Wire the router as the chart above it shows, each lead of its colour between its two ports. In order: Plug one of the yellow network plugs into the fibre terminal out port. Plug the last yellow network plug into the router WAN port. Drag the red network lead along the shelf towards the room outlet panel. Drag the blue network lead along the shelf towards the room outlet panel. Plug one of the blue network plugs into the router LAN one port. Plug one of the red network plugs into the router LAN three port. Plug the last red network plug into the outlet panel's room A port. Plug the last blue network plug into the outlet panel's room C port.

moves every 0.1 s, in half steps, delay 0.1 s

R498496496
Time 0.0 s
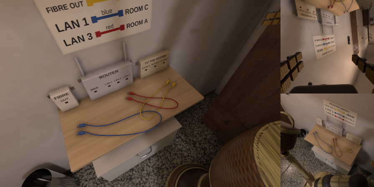C550 R623558379401512511488489401132e656465323

R498502496
R497514498e501520506
R498530499e499536504
R498542496e501548506
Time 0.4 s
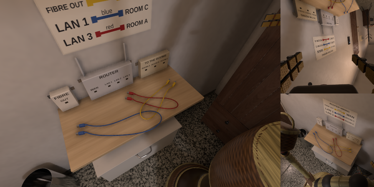C550 R623562379401512511488489401132e656469323

R498550496e505552511
R498546496e504548508
R498538499e501544506
R498536496e500542503
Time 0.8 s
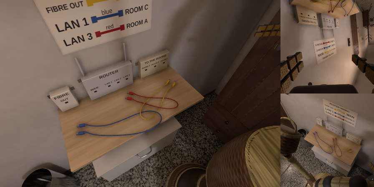C550 R623572379401512511488489401132e657479324

R498536496e500544503
R498538496e500546503
R498536499e500544503
R497528498e497538500
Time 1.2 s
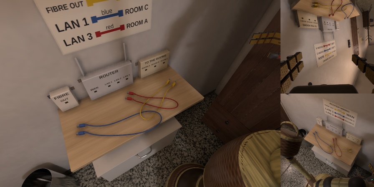C550 R623581379401512511488489401132e656488323

R497512498e497524498
R498500496
hold
hold
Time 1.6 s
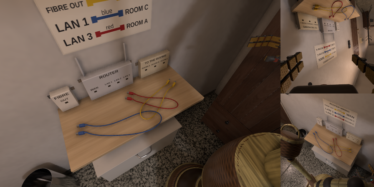C550 R623583379401512511488489401132e656490322

hold
R490502500506496492460
R479504502510490483460
R468508504513486475460
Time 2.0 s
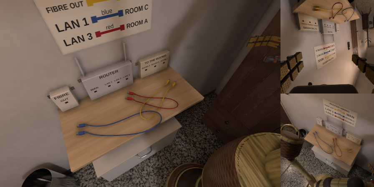C550 R621584380402517508491493401132e653489322

R459512506515484472500
R454516506516484470460
R449518506519484469460
R445522505519482469460
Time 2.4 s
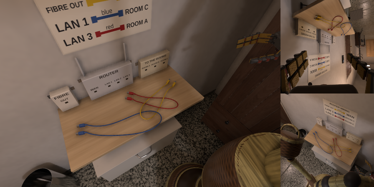C550 R611588382407538499503506400102e644484320

R439524506518482468460
R435528508518484468460
R433530509518484468460
R431532508516484470460
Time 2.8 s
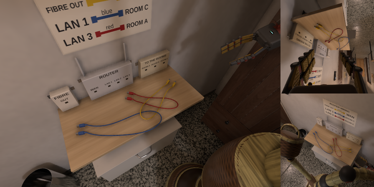C550 R598595384419558493519516403066e633481318

R429534506518484471460
R427536507519484469500
R427536507519484469500
R427538507519484469500
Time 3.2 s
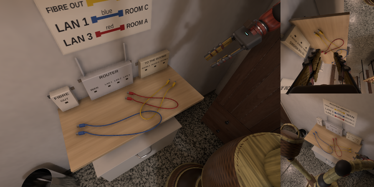C550 R582603387435576492536521409029e622479316

R427540507518484471500
R428540505518484471500
R432542506516484470500
R434542507518482468500
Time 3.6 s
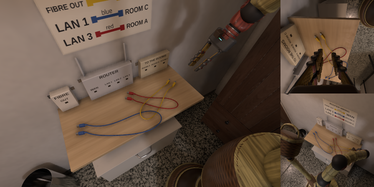C550 R567613389455589495552522417026e610480317

R435540505518482471500
R439540503518484471500
R446538504518484471500
R450536504518482471500
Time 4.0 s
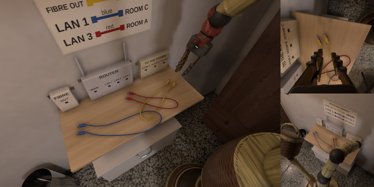C550 R553622390477597502567518428026e598482319

R453536504518482471500
R459536503518484471500
R464534502518484471500
R474530502518482471500
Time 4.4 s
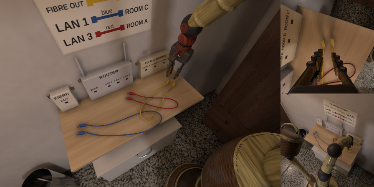C550 R543630392498599513579510439026e585487321

R483526500518482471500
R490520500516486474500
R496514499514490480500
R500508500507494490500
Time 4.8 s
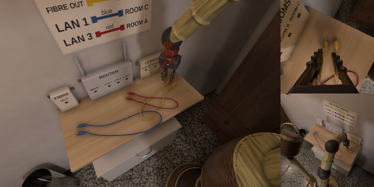C550 R540635393514596525586501449026e575492321

R504502498502498497500
hold
hold
hold
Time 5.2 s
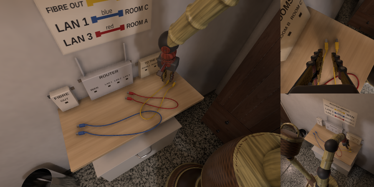C550 R540636393515595526586500450026e574492321

hold
R502494497
R505492496
hold
hold
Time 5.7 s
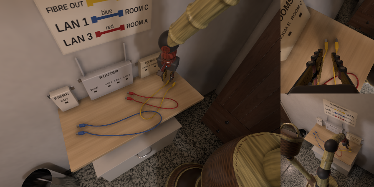C550 R540635393515595526586500450026e575492320

hold
R504512505
R506528512
R508540516
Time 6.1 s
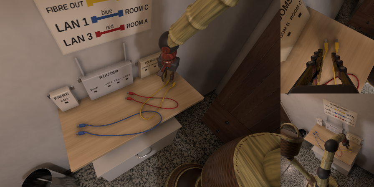C550 R541639394516595526586500450026e574494323

R508540516
R509538511
R509530509502500501475
R505520506
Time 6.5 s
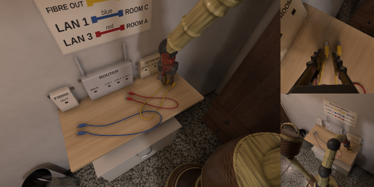C550 R542648397516595526586500450026e571500328

R505514503
hold
hold
hold
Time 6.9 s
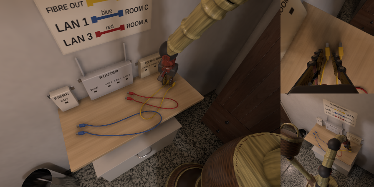C550 R542649398514595526586501450017e571501329

hold
hold
hold
hold
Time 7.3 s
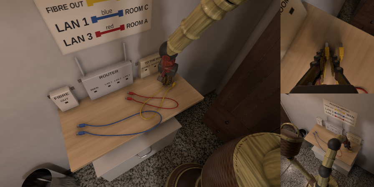C550 R542649398515595526586501450012e571501329

R514480515499496502500
R521456532501492506500
R518430544502488511500
R507416542504484512500
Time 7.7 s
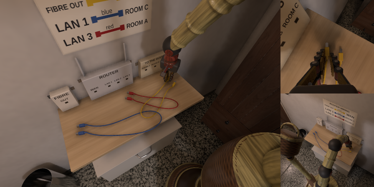C550 R545642404509596527589504454012e577496328

R486410527502482514500
R464414506502480518500
R441428483501480520500
R427440465499482519500
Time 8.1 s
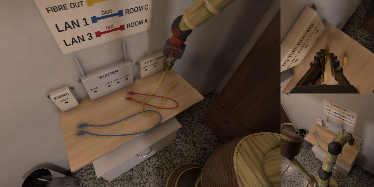C550 R537624406493595529593517468012e584487321

R420456453497484518500
R418464447497484518500
R417472441498486520500
R416478438498486520500
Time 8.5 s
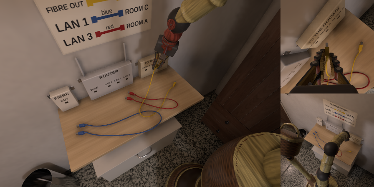C550 R519617396478594527593528478012e583484314

R419484435496488519500
R417486434496488519500
R417490434495488521500
R417494434495488521500
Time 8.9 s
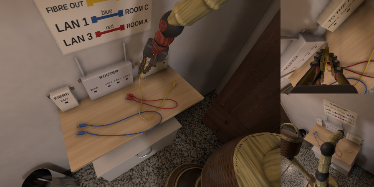C550 R501614383463590523590540486012e580483309

R417496434495488521500
R417498434495488524500
R417502434495488524500e472524495
R417502434495488524500
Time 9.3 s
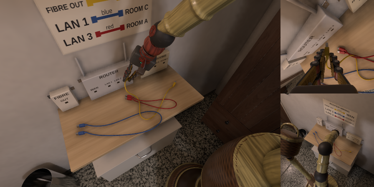C550 R482615369448584517584553492012e576486306

R417506434494488525500
R417508434496488527500
R419512435496490529500
R419514435495488531500
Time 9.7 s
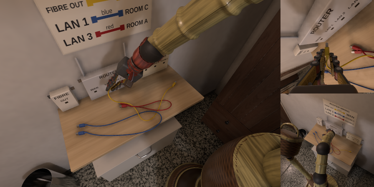C550 R464617356433574510574567497012e572495303

R419518438495488531500
R420520441494488533500
R422526445495488535500
R425530447496486537500
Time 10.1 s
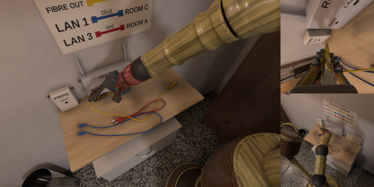C550 R445622345418557501557582500012e568512302

R430534453495486538500
R436536459495488538500
R445540471495488538500
R453540479495488538500
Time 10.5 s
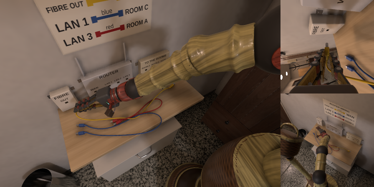C550 R430630337406534491534594502012e559533305

R462542488495488538500
R472542495496490537500
R481538499498492530500
R487530501497492525500
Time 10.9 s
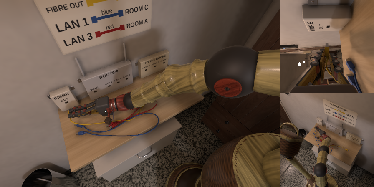C550 R422638337402509483509600502012e551555311

R496516499498496516500
hold
R505494493500500500500
hold
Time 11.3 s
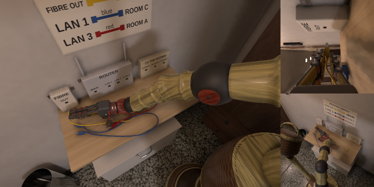C550 R422641337402503481502600502012e549561312

hold
hold
hold
R503496500
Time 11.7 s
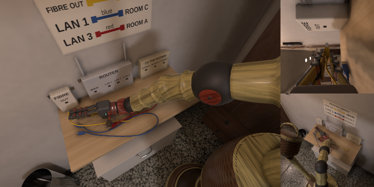C550 R421641337402503481503600502012e549561312

R503496500
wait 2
R485490531
R471488558500498500500
R475490553
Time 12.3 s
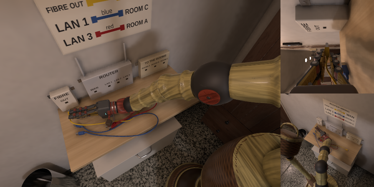C550 R419640341402503481502600502012e547564316

R489496526
R496492509
R497492505
R495494507
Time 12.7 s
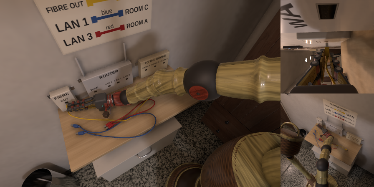C550 R416640348402503480503600502012e546565318

R493498507
R494498508
R495496511
R491496516
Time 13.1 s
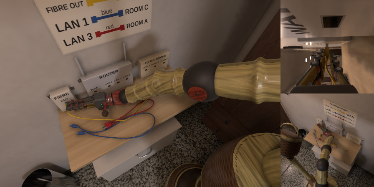C550 R415640349402503479502600502012e546567319

R488496521
R485496524
R483496527
R479496529
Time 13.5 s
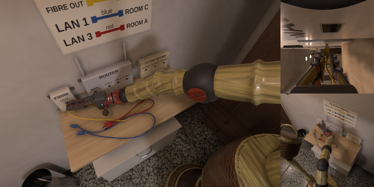C550 R415640349403503477502600502012e545569321

R479496529
R493496510
R497494505
R499496502
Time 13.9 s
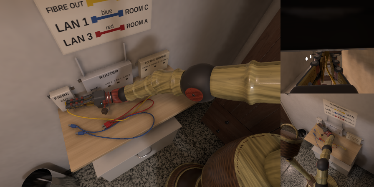C550 R413640351402502478502600502012e545569321

R502496501
R502496501
hold
hold
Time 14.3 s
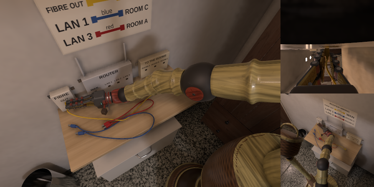C550 R413640351402503479502600502012e545568320

R503496500
R504496498500502500513
hold
hold
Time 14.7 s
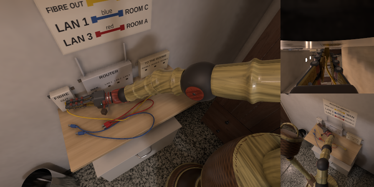C550 R413640351402503479502600502012e545568320

hold
hold
hold
hold
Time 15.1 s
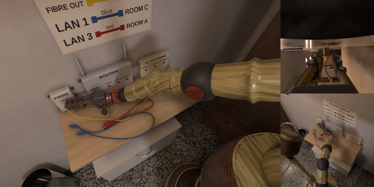C550 R413640351402503480502600502025e545568320

hold
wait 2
R504494498
R505492496
hold
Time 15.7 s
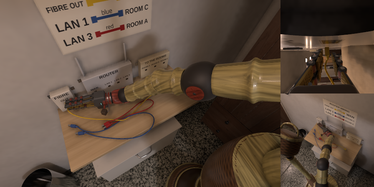C550 R414640351402503480502600502025e545567320

hold
R501496498
hold
R510494500
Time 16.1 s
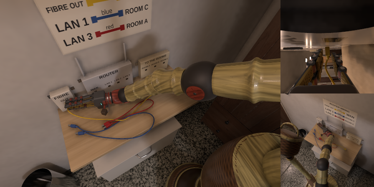C550 R414640351402503480502600502025e545567320

R522492501498500499500
R532490503496500495500
R539486503494500488500
R542480503492498480500
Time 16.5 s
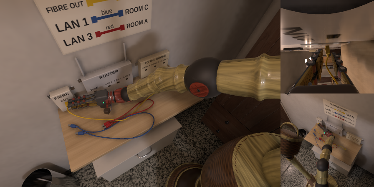C550 R419639352402506480507600499025e549562320

R543478501488498472500
R547476504487500466500
R553476508487502464500
R561478511487502464500
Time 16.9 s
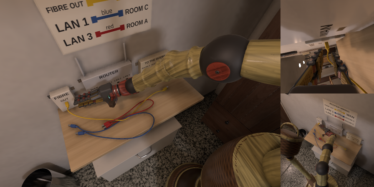C550 R429635353406526479529595490025e554545319

R567480513488502462500
R573482515489504463500
R578482518492506463500
R582486519492508463500
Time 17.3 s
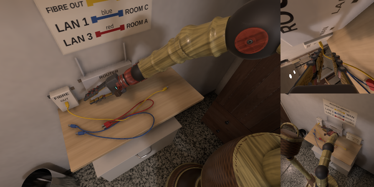C550 R445632356415548479552583480025e562528319

R584486520492508463500
R587488522493510461500
R589490524495512462500
R590490525497512463500
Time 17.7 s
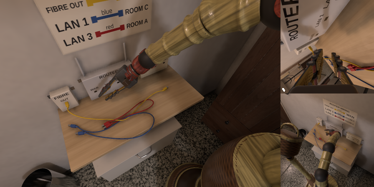C550 R463630361429568483569566471025e568513318

R592492526497512463500
R592494526498514462500
R594498527499516463500
R592496526501516464500
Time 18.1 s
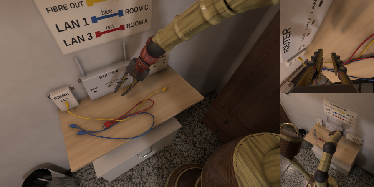C550 R482630366446584488580546462025e573503317

R592498526504518463500
R589500526504518463500
R589502526505518465500
R586502527507520466500
